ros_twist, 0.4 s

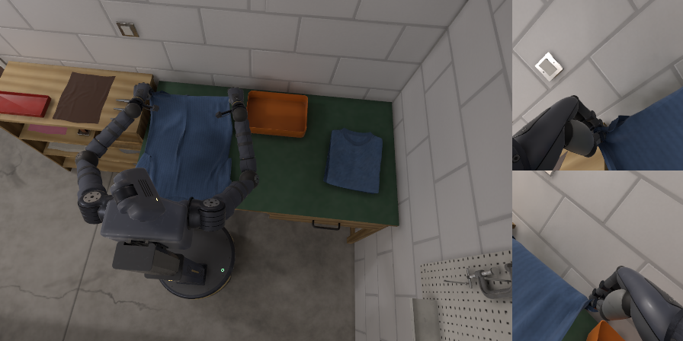R 758 -224 972, 50 13 -86, 83 22 51, 0, tips 14 44 123, 23 51 126, 3 48 126, -12 47 122, -27 49 110. L 758 208 971, 51 0 -86, -86 0 -51, 0, tips 17 -37 122, 22 -48 125, 4 -43 124, -13 -47 121, -28 -49 109. Base. Camera -191 -409 2361, 36 2 -93, 7 -100 0

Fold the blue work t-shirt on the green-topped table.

right_twist: {linear: {x: 0.046, y: -0.001, z: -0.106}, angular: {x: -0.01, y: 0.06, z: -0.07}}
right_gripper: {position: 0.000}
right_thumb: {thumb_x: 0.000, thumb_y: 0.000, thumb_z: 0.000}
right_index: {index_x: 0.000, index_y: 0.000, index_z: 0.000}
right_middle: {middle_x: 0.000, middle_y: 0.000, middle_z: 0.000}
right_ring: {ring_x: 0.000, ring_y: 0.000, ring_z: 0.000}
right_little: {little_x: 0.000, little_y: 0.000, little_z: 0.000}
left_twist: {linear: {x: 0.047, y: 0.000, z: -0.105}, angular: {x: 0.00, y: 0.06, z: 0.01}}
left_gripper: {position: 0.000}
left_thumb: {thumb_x: 0.000, thumb_y: 0.000, thumb_z: 0.000}
left_index: {index_x: 0.000, index_y: 0.000, index_z: 0.000}
left_middle: {middle_x: 0.000, middle_y: 0.000, middle_z: 0.000}
left_ring: {ring_x: 0.000, ring_y: 0.000, ring_z: 0.000}
left_little: {little_x: 0.000, little_y: 0.000, little_z: 0.000}
cmd_vel: {linear: {x: 0.000, y: 0.000}, angular: {z: 0.000}}
